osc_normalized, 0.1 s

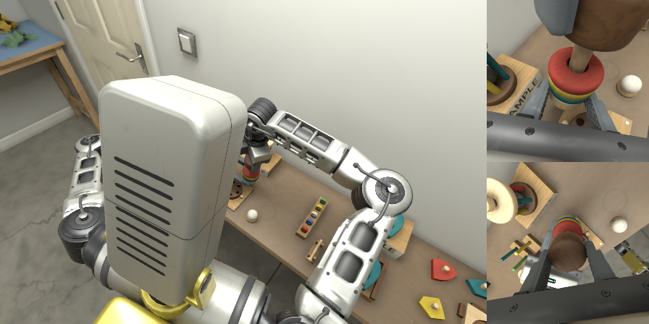R 429 15 175, 17 11 -98, -73 -66 -20, 48. L 449 30 69, 20 -78 -59, -97 -9 -21, 48. Base. Camera -24 -142 736, 60 24 -77, 41 -91 3

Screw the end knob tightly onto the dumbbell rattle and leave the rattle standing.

[0.008, 0.004, 0.005, 0.059, 0.030, -0.325, 0.45, -0.001, -0.004, -0.001, -0.011, -0.004, 0.054, 0.45, 0.000, 0.000, 0.000]
